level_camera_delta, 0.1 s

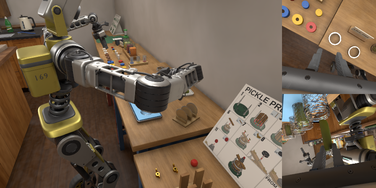R 22 361 724, -82 37 44, -47 1 -88, 17. L -273 352 1314, 24 96 15, 55 0 -84, 36. Base. Camera 1413, -2 50 87, 100 3 0

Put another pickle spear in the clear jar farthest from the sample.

R500502500500500500498 L500500500 B500500500
